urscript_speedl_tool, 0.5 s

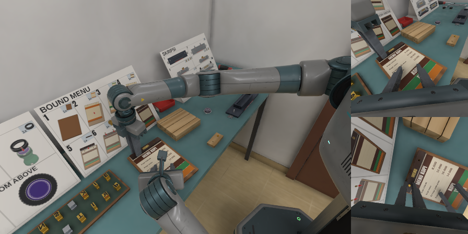R -191 570 496, 0 100 0, 82 0 -57, 16. L -75 575 414, -5 64 77, 100 0 6, 50. Base. Camera 1454, -3 63 78, 100 5 0

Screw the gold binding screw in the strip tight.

speedl(in_tool([-0.001, 0.000, 0.001, 0.00, 0.00, -0.61]), a=5) # right
rq_move(222) # right
speedl(in_tool([0.000, 0.000, 0.000, 0.00, 0.00, 0.00]), a=5) # left
rq_move(155) # left
set_base([0.000, 0.000, 0.000])
